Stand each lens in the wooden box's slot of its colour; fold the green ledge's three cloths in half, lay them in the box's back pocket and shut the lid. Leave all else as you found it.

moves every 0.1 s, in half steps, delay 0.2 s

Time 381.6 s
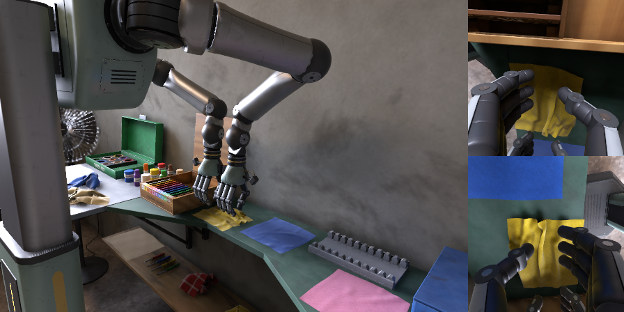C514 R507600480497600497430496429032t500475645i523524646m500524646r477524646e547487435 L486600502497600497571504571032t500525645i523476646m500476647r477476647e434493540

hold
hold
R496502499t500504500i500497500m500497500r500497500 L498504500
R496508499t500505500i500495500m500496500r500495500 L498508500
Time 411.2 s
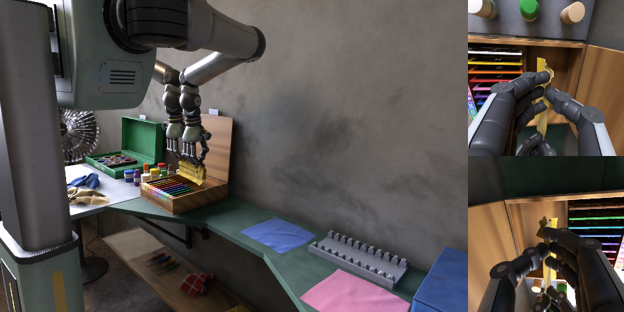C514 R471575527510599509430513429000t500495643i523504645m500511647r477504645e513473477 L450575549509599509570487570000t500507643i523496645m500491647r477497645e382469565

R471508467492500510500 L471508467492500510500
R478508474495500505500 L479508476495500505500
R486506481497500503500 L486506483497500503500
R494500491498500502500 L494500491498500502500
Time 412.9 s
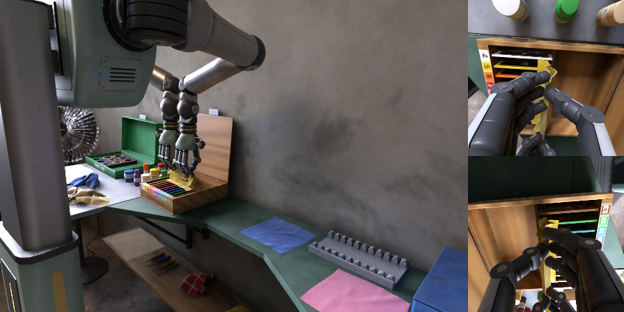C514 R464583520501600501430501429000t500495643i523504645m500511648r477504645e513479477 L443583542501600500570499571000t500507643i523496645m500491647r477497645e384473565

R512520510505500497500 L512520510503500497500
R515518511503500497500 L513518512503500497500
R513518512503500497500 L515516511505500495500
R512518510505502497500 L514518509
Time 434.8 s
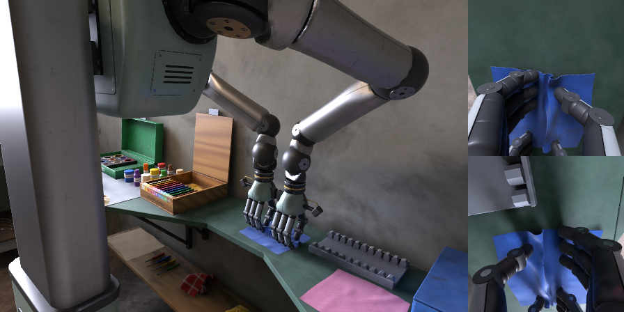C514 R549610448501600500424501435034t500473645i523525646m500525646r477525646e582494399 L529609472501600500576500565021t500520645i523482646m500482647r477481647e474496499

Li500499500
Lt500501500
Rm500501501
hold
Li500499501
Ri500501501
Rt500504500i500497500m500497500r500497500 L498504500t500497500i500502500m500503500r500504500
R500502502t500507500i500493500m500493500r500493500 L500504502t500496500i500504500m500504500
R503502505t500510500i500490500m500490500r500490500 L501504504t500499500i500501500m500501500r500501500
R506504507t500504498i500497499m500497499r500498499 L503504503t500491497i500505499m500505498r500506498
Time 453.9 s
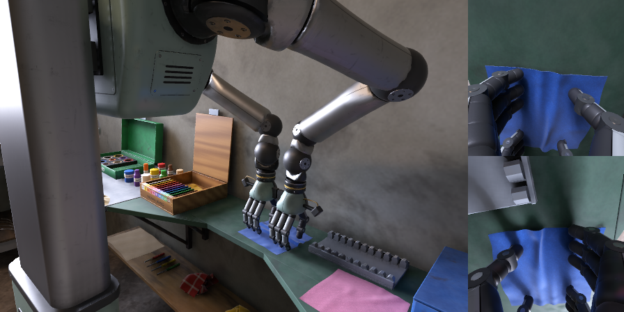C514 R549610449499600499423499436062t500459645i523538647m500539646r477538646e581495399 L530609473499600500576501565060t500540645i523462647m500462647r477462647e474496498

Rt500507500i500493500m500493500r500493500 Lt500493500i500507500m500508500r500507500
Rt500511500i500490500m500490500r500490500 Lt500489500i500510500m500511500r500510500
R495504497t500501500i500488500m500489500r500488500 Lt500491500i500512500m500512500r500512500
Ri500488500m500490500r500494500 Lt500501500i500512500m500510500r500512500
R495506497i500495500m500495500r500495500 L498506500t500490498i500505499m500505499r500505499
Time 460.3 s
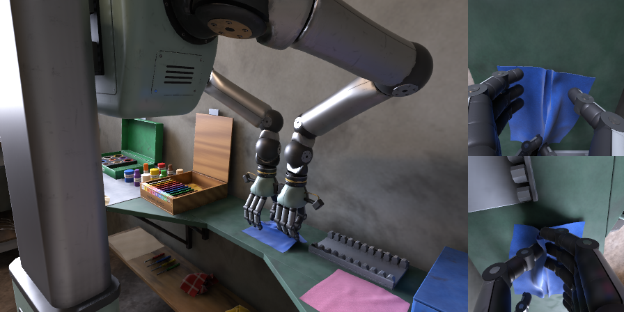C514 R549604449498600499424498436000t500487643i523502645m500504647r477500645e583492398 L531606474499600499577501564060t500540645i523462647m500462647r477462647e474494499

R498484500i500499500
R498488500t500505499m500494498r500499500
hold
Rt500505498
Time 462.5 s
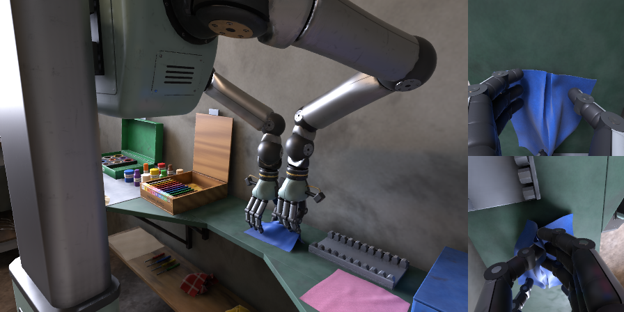C514 R549600449498600499423498436000t500488644i523499645m500504647r477497645e584490398 L532608473498600498578502562060t500540645i523462647m500462647r477462647e476496497

L496504501
L496504499
Lt500501500
hold
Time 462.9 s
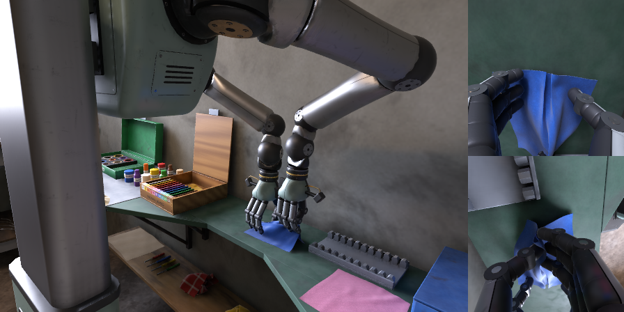C514 R549600449498600499423498436000t500488644i523498645m500504647r477497645e584490398 L532609472499600499578502562060t500539645i523462647m500462647r477462647e476496497

L496506501
Lt500501500
L496504499
Lt500502500r500500499
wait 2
Lt500497500i500503500m500503500r500503500
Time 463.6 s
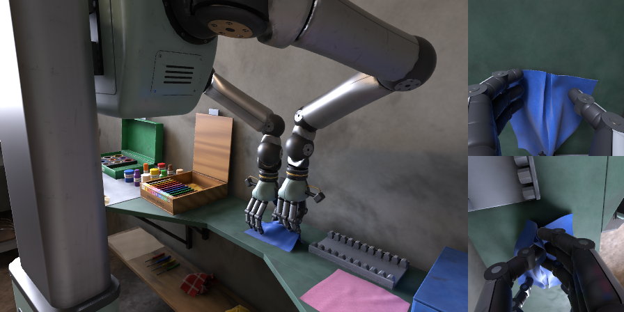C514 R549600449498600499423498436000t500488644i523498645m500504647r477497645e584490398 L532609472499600499578502562060t500540644i523462647m500462647r477462646e476496497

L498504500t500495500i500505500m500505500r500505500
hold
L498504500m500505500r500505500
L498504500t500495500i500505500m500505500r500505500
L496504501i500505500m500505500r500505500
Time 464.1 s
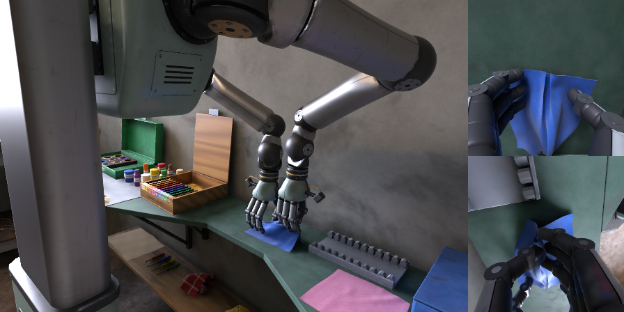C514 R549600449498600499423498436000t500488644i523498645m500504647r477497645e584490398 L532609473499600499578502562054t500538644i523463647m500466647r477466646e476496496

L496504501i500505500
Lt500495500i500505500
Li500505500
Li500505500
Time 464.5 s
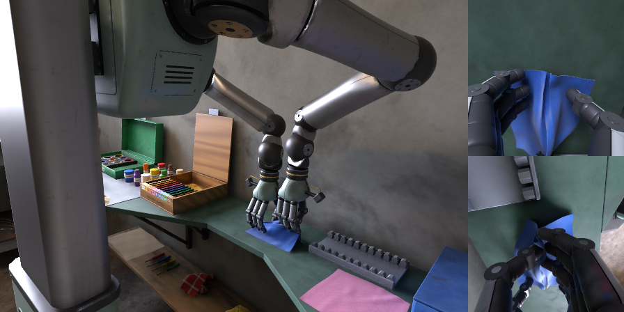C514 R549600449498600499423498436000t500488644i523498645m500504647r477497645e584490398 L533609473499600499578502562048t500536645i523465647m500471647r477471646e476496496

Lt500495500i500505500
hold
Li500506500
hold
Lt500495500
Lt500492500i500509499m500504500r500504500
Lt500499500i500512499m500505500r500508500
L493504497i500513499m500505500r500505500
L491504494t500501500i500505500m500505500r500505500
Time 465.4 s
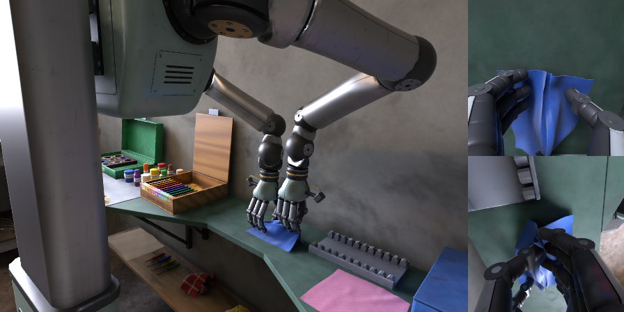C514 R549600449498600499423498436000t500488644i523498645m500504647r477497645e584490398 L533609473499600499578502562044t500534645i523470647m500473647r477472646e476496496

Li500504500m500505500r500504500
L491504496t500495500i500501500m500502500r500501500
Lt500484497i500506498m500505498r500505498
Lt500474493i500511497m500510497r500510497
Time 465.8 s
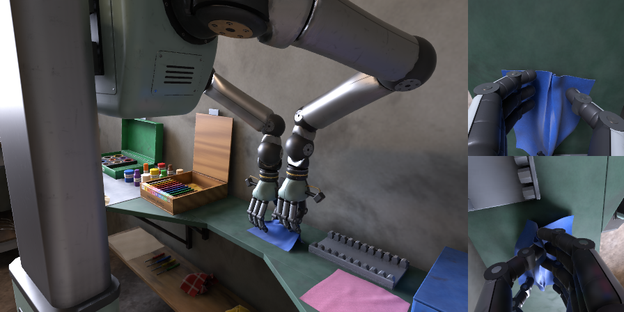C514 R549600449498600499423498436000t500488644i523498645m500504647r477497645e584490398 L532609473499600499578501562040t500536645i523479646m500478647r477479646e476496497

Lt500471491i500512496m500511496r500512496
Lt500477492i500511497m500511497r500511497
Lt500487496i500510498m500509498r500509498
Lt500497501i500506500m500505500r500505500
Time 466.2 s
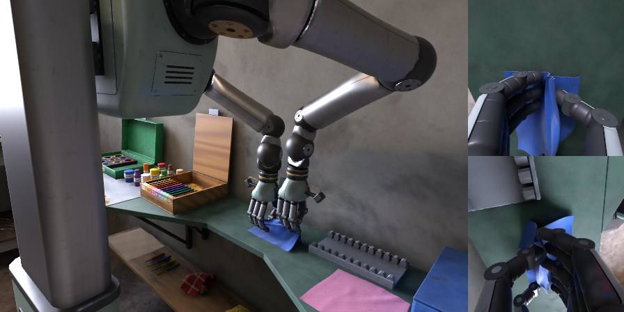C514 R549600449498600499423498436000t500488644i523498645m500504647r477497645e584490398 L532610472499600498578502562009t500514639i523489643m500488644r477488643e476497497

L498498498t500504504i500502502m500502502r500502502
Lt500506504i500499502r500499502
Lt500506504i500499502m500501501r500499502
Lt500505503r500499502
Lt500505502i500499501m500500501
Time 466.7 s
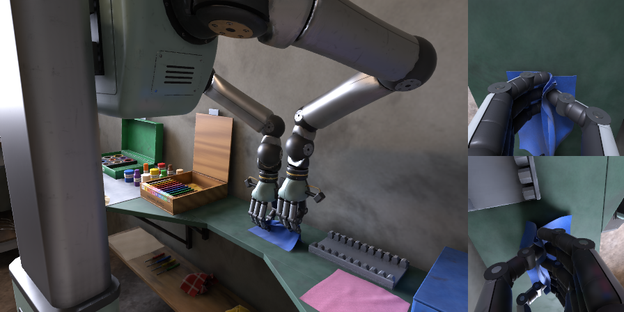C514 R549600449498600499423498436000t500488644i523498645m500504647r477497645e584490398 L532610472498600498578502562001t500510640i523495644m500492644r477494644e476497496

Lt500504502i500498501r500499501
Lt500502501i500500501r500500501
Lt500498500i500501500m500502500r500501500
Lt500497500i500502500m500503500r500502500
Lt500497499r500502499
L498500500t500497499i500503499m500503499r500503499
L498498500t500497499m500504499
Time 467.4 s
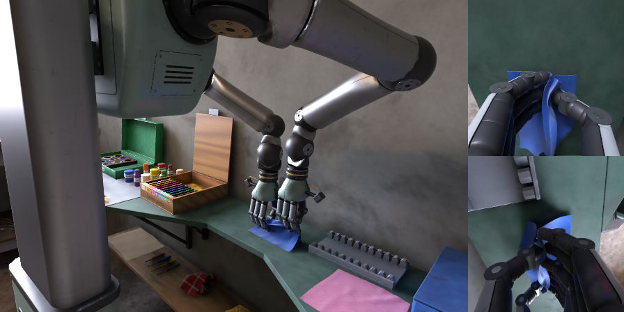C514 R549600449498600499423498436000t500488644i523498645m500504647r477497645e584490398 L532609472498600498578502562003t500514643i523495645m500493646r477494645e476496496

Li500502500
L498494500
L498490498i500501500r500501500
L496488499
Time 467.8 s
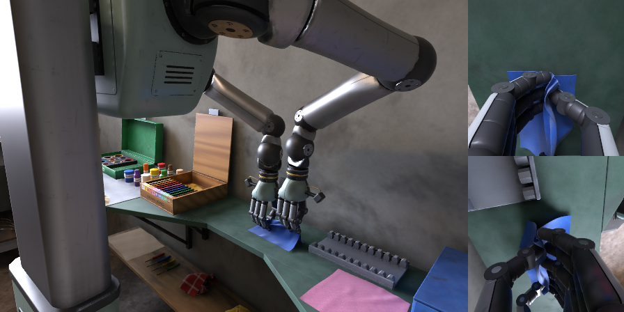C514 R549600449498600499423498436000t500488644i523498645m500504647r477497645e584490398 L532609472498600498578502562000t500512642i523498644m500494645r477496645e476496497

L496486499i500501500r500501500
L498482500
L498480500
L496480501m500503499
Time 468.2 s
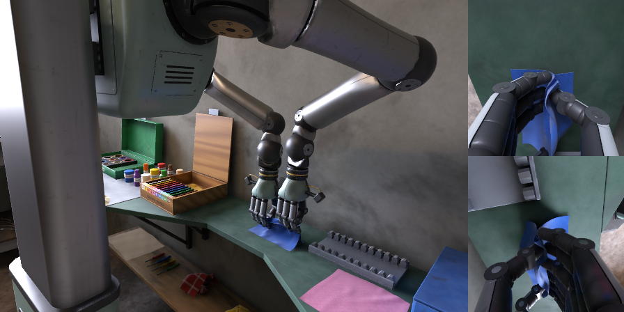C514 R549600449498600499423498436000t500488644i523498645m500504647r477497645e584490398 L532607472499600498578502562000t500512642i523498645m500495645r477497645e475495497

L496482499t500497500
hold
L498496498i500501500r500501500
Lt500497499m500504499
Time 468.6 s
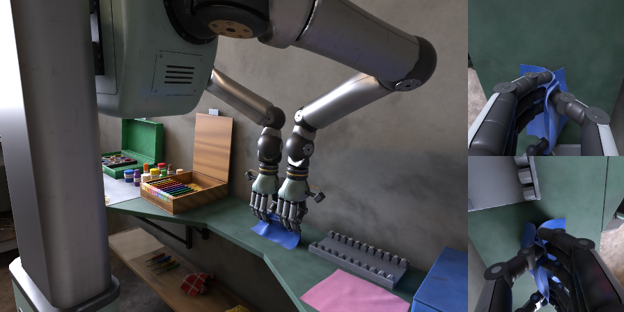C514 R549600449498600499423498436000t500488644i523498645m500504647r477497645e584490398 L532603472499600498578502562000t500512642i523499645m500495646r477497645e475493499

Lr500502500
Lt500497499i500501500m500505499
R498492498 L496492499500498500500i500501500
R498486498500498498500 L496486499t500496499
R498478500502498498500 L496478499502498500500i500501500m500505498r500501500
R496474501 L496472499502496498500i500501500
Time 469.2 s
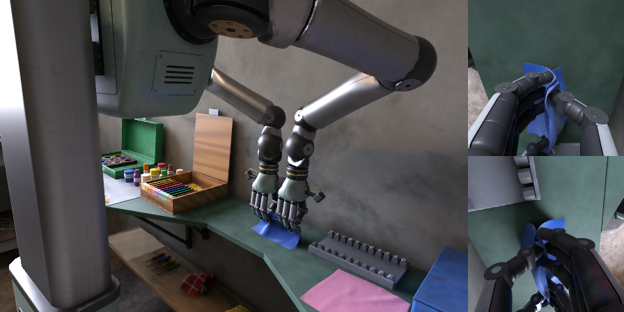C514 R549600449498600499423498436000t500488644i523498645m500504647r477497645e584490397 L532602472498600498578502562000t500511643i523500645m500494646r477499645e475492499

R498468500502498498500 L494466499502494498500t500495498
R496466499 L491466498502494500500i500501500m500506498r500501500
R496464499500498498500 L491464496502496500500
R493464497500496498500 L489464494500496498500i500501500
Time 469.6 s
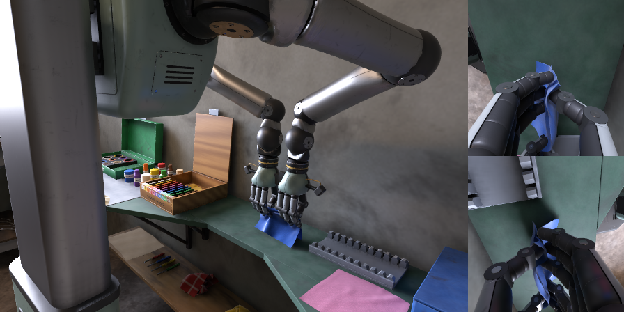C514 R549595449499600500424499434000t500488644i523498645m500504647r477497645e585487397 L531597472499600499576501565000t500511644i523501645m500494647r477500645e474489501

R491464498 L487464495500496500500
R489464496500496500500 L486464493500496500500
R487466495500496500500 L484464491500496500500r500501500
R489464494500496500500e502478502 L484466493500496500500
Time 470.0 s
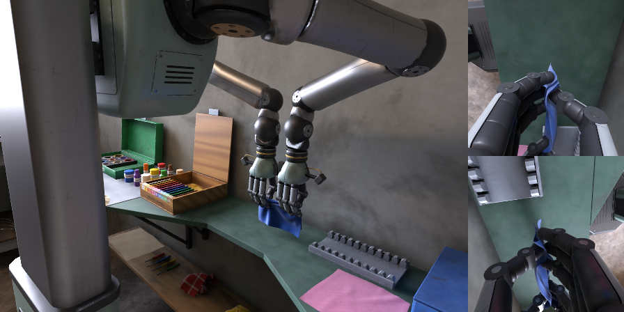C514 R548587449500600500426500433000t500488644i523498645m500504647r477497645e586483396 L529589471500600500574500567000t500511644i523502645m500494647r477500645e472486504

R489466494500496500500e501478504 L486466493500496500500
R489466494500496500500e501478504 L486466493500496500500e499468506
R489470496498496500500e499476506 L487470495i500501500e501462506
R491476496e500476508 L489476496500498500500e502470502
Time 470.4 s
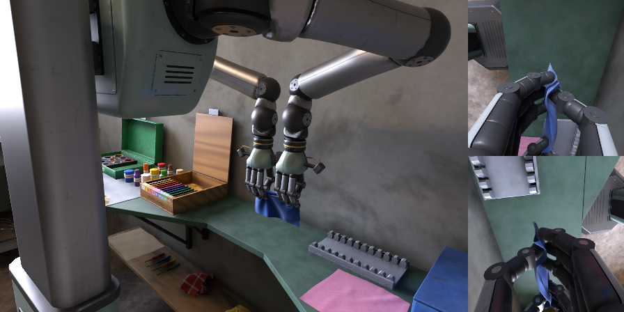C514 R546580448500600500428500431000t500488644i523498645m500504647r477497645e586478396 L527582469500600500572500569000t500511644i523502645m500494647r477501645e470482506

R493484497500498500500e499478506 L491484496e498484502
R494488499e497484507 L493488497500498500500t500494498
Re497492507
hold
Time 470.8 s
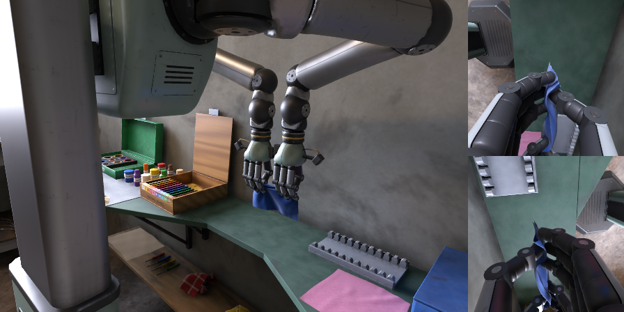C514 R545575447500600500429500429000t500488644i523498645m500504647r477497645e587473397 L525577468500600500571500571000t500511644i523502645m500494647r477501645e471475507

Lm500507498
hold
Lr500501500
hold
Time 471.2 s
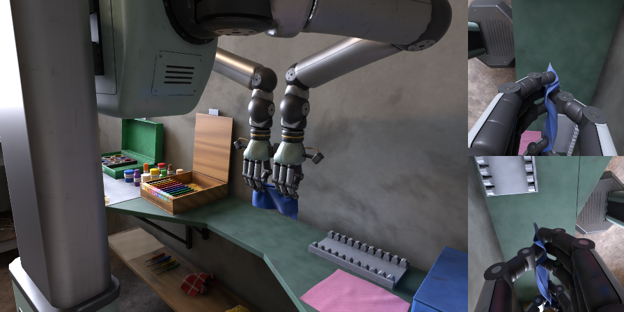C514 R545574448500600500430500429000t500488644i523498645m500504647r477497645e586471397 L524576468500600500570500571000t500511644i523503645m500494647r477501645e470475508

Li500501500
hold
hold
hold
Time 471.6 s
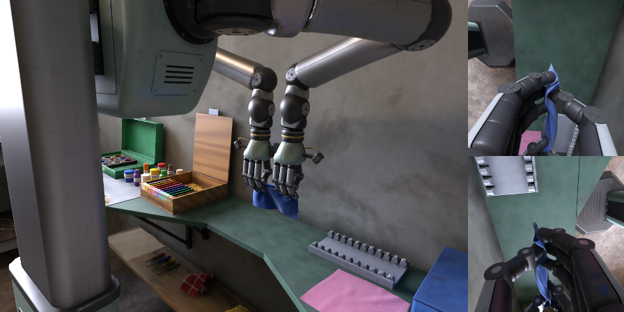C514 R545574447500600500430500429000t500488644i523498645m500504647r477497645e586472397 L524576468500600500570500571000t500511644i523503645m500494647r477501645e470475508

hold
B500503500
B501512500
B502525500
B503539499
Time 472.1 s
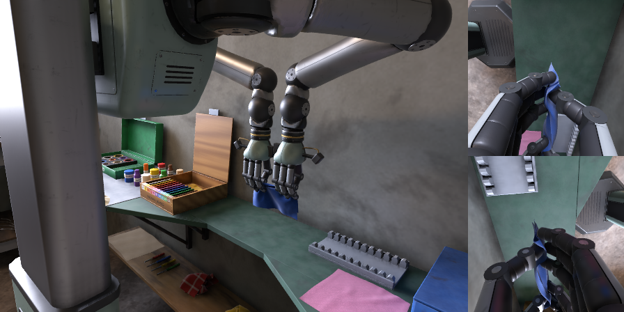C514 R544574448500600500430500429000t500488644i523498645m500504647r477497645e586472397 L524576468500600500570500571000t500511644i523503645m500494647r477502645e470475508

B504549499
B505557500
B505559500
B505559500
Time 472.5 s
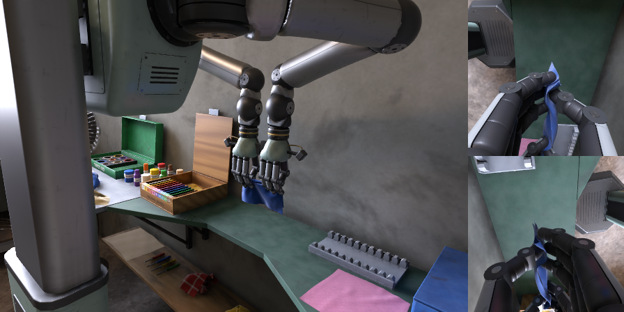C514 R533574458500600500429500429000t500488644i523498645m500504647r477497645e575472409 L513576479500600500570500571000t500511644i523503645m500494647r477502645e459475519

B504553499
B504546499
B503534500
B502522500
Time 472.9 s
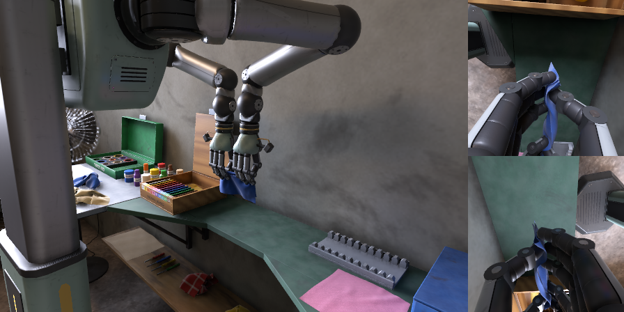C514 R515574477500600500429500429000t500488644i523498645m500504647r477497645e557472426 L495576497500600500571500571000t500511644i523503645m500494647r477502645e441475536

hold
L505498493500500502500
L504498491
hold
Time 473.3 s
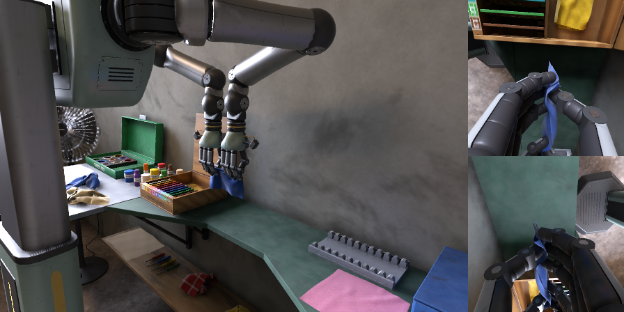C514 R507574484501600499429500429000t500488644i523498645m500504647r477497645e549472433 L487576505501600500571500571000t500511644i523503645m500494647r477502645e434475544

hold
hold
hold
hold
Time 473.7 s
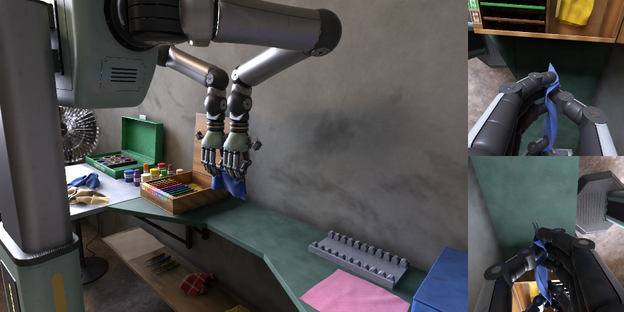C514 R509574483500600500429500429000t500488644i523498645m500504647r477497645e550472432 L489576503500600500571500571000t500511644i523503645m500494647r477502645e435475543

hold
hold
hold
hold
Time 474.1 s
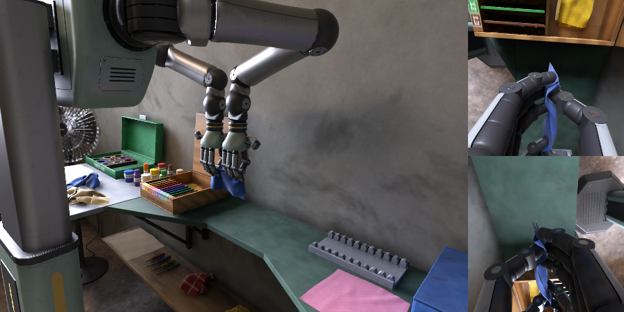C514 R508574483500600500429500429000t500488644i523498645m500504647r477497645e550472433 L488576504500600500571500571000t500511644i523503645m500494647r477502645e434475543

R487498507 L487498507
R477498515 L477498515
R464498524 L464498524
R453498530 L453498530
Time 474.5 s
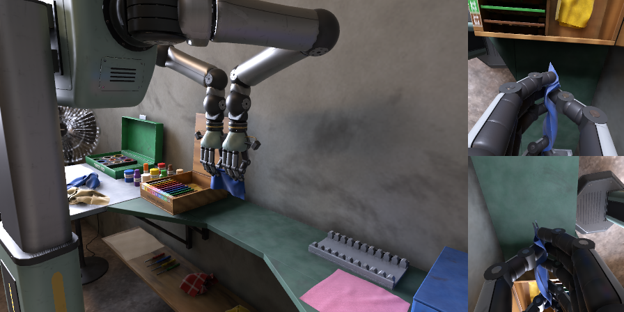C514 R507574484500600500429500429000t500488644i523498645m500504647r477497645e549472433 L487576504500600500571500571000t500511644i523503645m500494647r477502645e434475544

R444496536 L445498538
R437496540 L437498542
R435498542e459498566 L435498542
R435498542e455480567 L437498542
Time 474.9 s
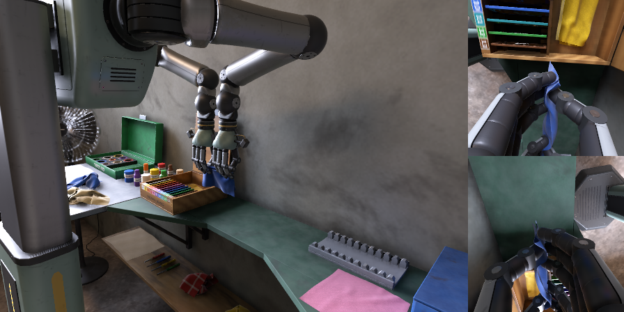C514 R498574490500600500429500429000t500488644i523498645m500504647r477497645e545473444 L478576511500600500571500571000t500511644i523503645m500494647r477502645e425474550

R437498542e452484563 L437498542
R437498542e451496558 L437498542
R437496542500500502500 L439498542
R437498542 L437500542
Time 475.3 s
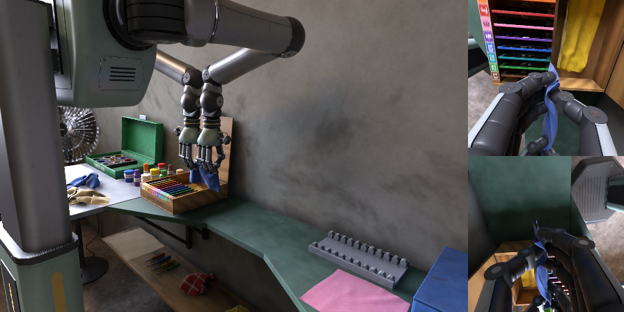C514 R485574500501600500429500429000t500488644i523498645m500504647r477497645e535471458 L464576521500600500571500571000t500511644i523503645m500494647r477502645e410473558

R439502542 L437502542
R443504541 L441504541e437494511
R450506535 L450506535e446496507
R459508529 L459508529e452498506
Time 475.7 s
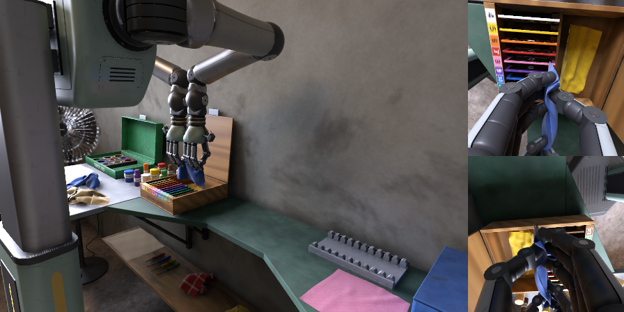C514 R471574510500600500429500429000t500488644i523498645m500504647r477497645e523473469 L451576531500600500571500571000t500511644i523503645m500494647r477502645e394472563

R474508520 L471508518
R484502512 L484502512
R493498504 L493498506
hold
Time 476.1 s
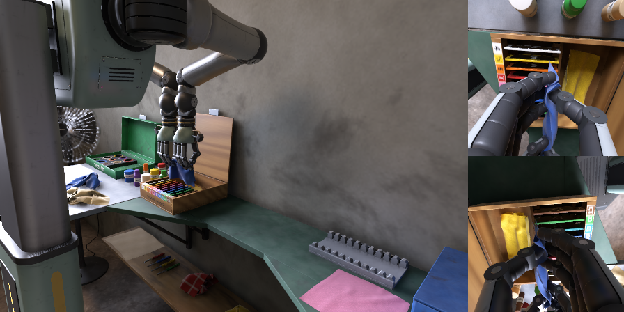C514 R462576517500600500429500429000t500488644i523498645m500504647r477497645e514475476 L441578538500600500571500571000t500511644i523503645m500494647r477502645e383471564

hold
hold
hold
R502500498
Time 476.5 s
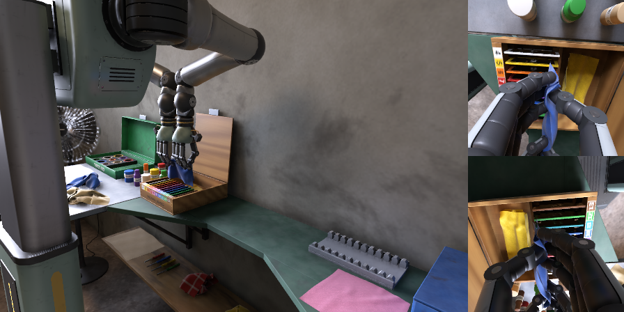C514 R461576518500600500429500429000t500488644i523498645m500504647r477497645e513475476 L441578539500600500571500571000t500511644i523503645m500494647r477502645e382471564

R503500497 L501498496
hold
hold
hold
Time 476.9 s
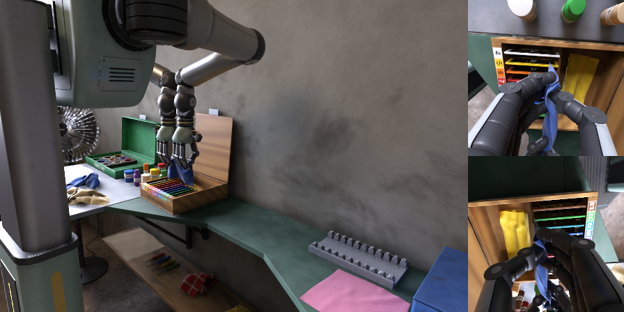C514 R461576518500600500429500429000t500488644i523498645m500504647r477497645e513475476 L441578539500600500571500571000t500511644i523503645m500494647r477502645e382471564

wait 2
R499500494 L499502496
R496506493 L497506495
R494512493 L496510493
R494514491 L494514491
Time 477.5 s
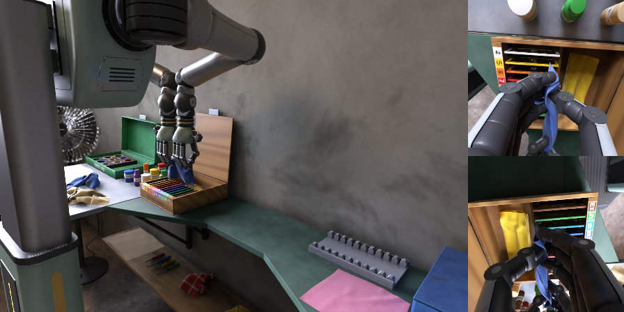C514 R461576518500600500429500429000t500488644i523498645m500504647r477497645e513475476 L441578539500600500571500571000t500511644i523503645m500494647r477502645e382471564

R494520491 L494518491
R494524493502498500500 L496520493
R500524498 L501522496
R506524501500500500500 L504522499
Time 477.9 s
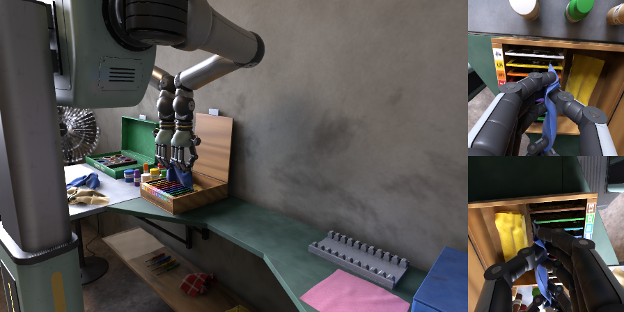C514 R460580517500600500429500429000t500488644i523498645m500504647r477497645e512478476 L439582537500600500571500571000t500511644i523503645m500494647r477502645e382473564

R509522506 L507520505502500500500
R512522510502500500500 L510520508
R513518512 L510518510502500498500
R515514511503500497500 L512514510
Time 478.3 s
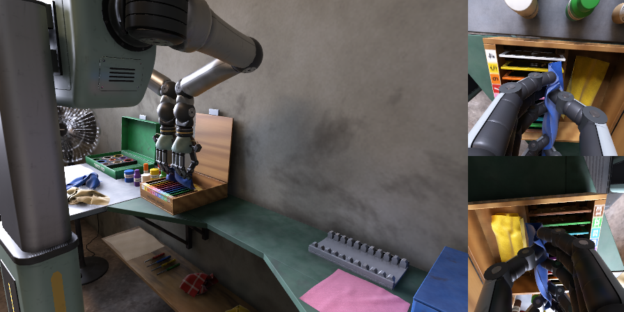C514 R461586518500600500430500429000t500488644i523498645m500504647r477497645e511481477 L440587538500600500571500571000t500511644i523503645m500494647r477502645e384476564

R515512511 L515510511503500497500
R515514513502500498500 L515510511503500497500
R515514513502500498500 L515512511503500497500
R515514511 L515512511
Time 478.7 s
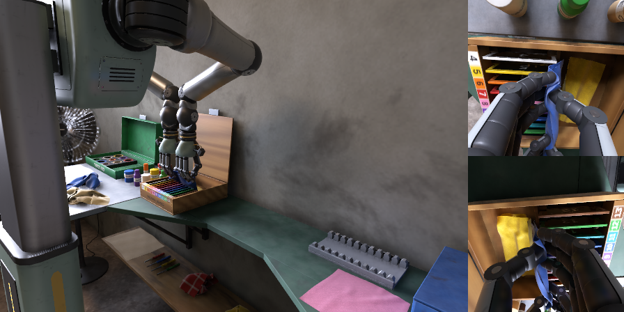C514 R464589521502600502430502429000t500488644i523498645m500504647r477497645e511483477 L443591541501600501571498571000t500511644i523503645m500494647r477502645e385479563

R517516513504500499500 L515512513502500498500
R517516513 L515512511
R515516511 L515512511
R515516511502500498500 L515512511502500500500
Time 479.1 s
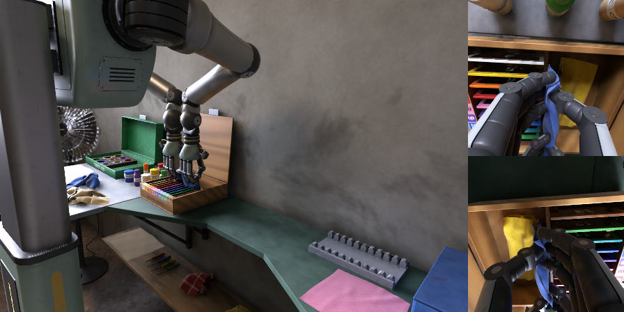C514 R468593525503600503430504429000t500488644i523498645m500504647r477497645e510484477 L446594544503600503571496571000t500511644i523503645m500494647r477502645e387480563

R515516511 L513514512
R515516511 L513514512502500498500
R515516511502500498500 L514514509503500497500
R515514511503500497500 L512514510503500497500e516504497
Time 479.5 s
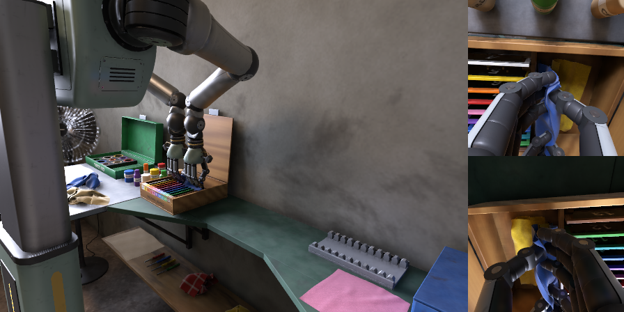C514 R471597528504600504430505429000t500488644i523498645m500504647r477497645e508487477 L449597547503600503571495571000t500511644i523503645m500494647r477502645e389482563

R513514512505500497500 L512514510503500495500
R515514513507500494500 L512512510505500495500
R515512513507500492500 L513512512507500494500
R517510513509500492500 L513510512509498492500
